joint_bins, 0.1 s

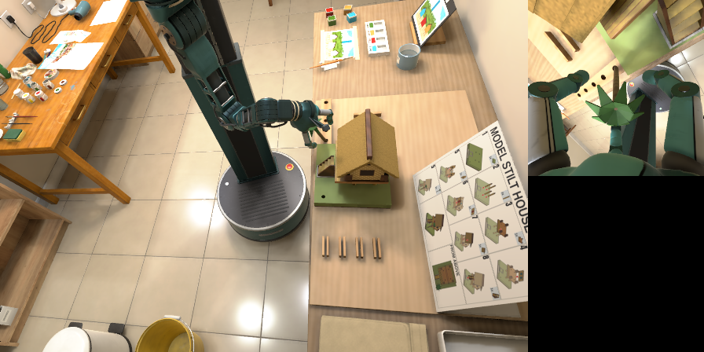R joints -37 3 128 51 -92 148, 255 305 135, -18 32 -93, 4 -94 -33, 89, tips 0 -53 152, 45 26 153, -45 26 152. Torso joints 684. Base. Camera 936 177 975, -55 -8 -83, 17 96 -20

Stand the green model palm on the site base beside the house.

127 127 126 127 131 126 154 128 128 128 128 128 128 128 128 128 128 128 128 128
